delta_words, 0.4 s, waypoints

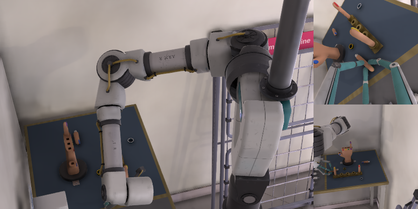R -148 1341 1012, -34 77 55, 41 64 -65, 15, tips 0 -12 200, 13 7 200, -13 7 200. Base. Camera 1357, 0 68 73, 100 0 0

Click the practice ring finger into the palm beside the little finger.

R up 13 tipaway 0 close 15t500507497i489494496m511494496 B500500500
